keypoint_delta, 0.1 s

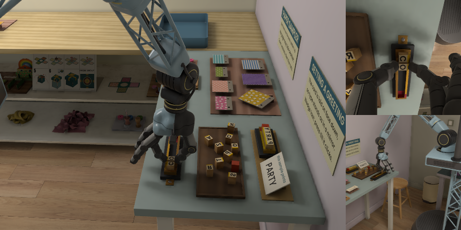R -23 685 789, -9 100 2, -99 -9 9, 18, tips 0 -21 176, 30 106 171, 0 20 178, -30 105 171. Base. Camera 731, -2 56 83, 100 3 0

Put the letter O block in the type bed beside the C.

R499503499488499502517502499t500505499i500500500m500494498r500500500 B500500500
